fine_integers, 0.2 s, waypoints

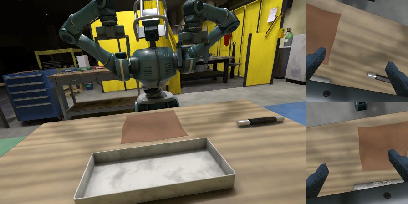R 347 -232 1154, 0 0 -100, 0 100 0, 110. L 404 103 1104, 0 0 -100, 0 100 0, 110. Base. Camera 1053 -192 1172, -93 14 -33, 18 98 -9
34686,-23154,115379,-2,31415,11,11000,40385,10330,110403,-4,31415,-6,11000,0,0,0

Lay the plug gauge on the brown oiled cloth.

34646,-23113,115398,-3,31414,10,11000,40355,10365,110416,-1,31410,-11,11000,1443,-3216,5
